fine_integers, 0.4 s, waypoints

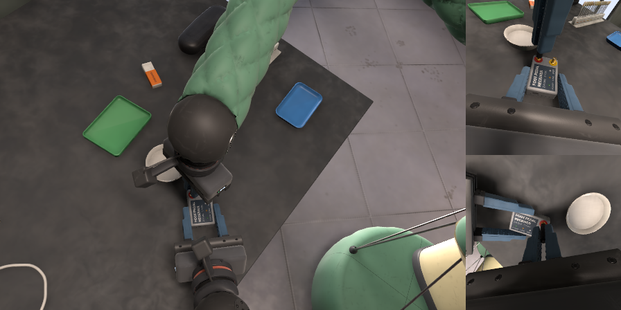R 708 -278 60, 0 0 -100, 49 -87 0, 8. L 698 -240 20, -7 -91 -41, -100 7 0, 44. Camera 785 -43 700, -22 -40 -89, -96 22 14
70816,-27762,6028,-30393,-7875,-56,794,69775,-23976,1975,14459,-15523,9374,4425

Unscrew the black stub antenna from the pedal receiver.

70806,-27863,5855,-31325,-2245,-106,2294,69776,-23936,1944,14462,-15512,9362,3438
